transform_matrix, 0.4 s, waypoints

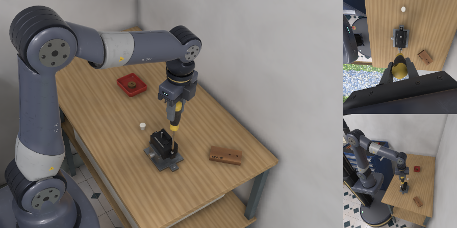R 458 -18 237, -2 3 -100, 97 26 -1, 33. Base. Camera -57 -607 997, 46 54 -70, 78 -62 4
matrix: -0.260 0.965 -0.017 0.458 0.965 0.261 0.032 -0.018 0.035 -0.009 -0.999 0.237; gripper: 0.033
base: 0.000 0.000 0.000

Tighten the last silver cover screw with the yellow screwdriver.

matrix: -0.936 0.350 -0.033 0.459 0.349 0.937 0.015 -0.018 0.036 0.003 -0.999 0.237; gripper: 0.023
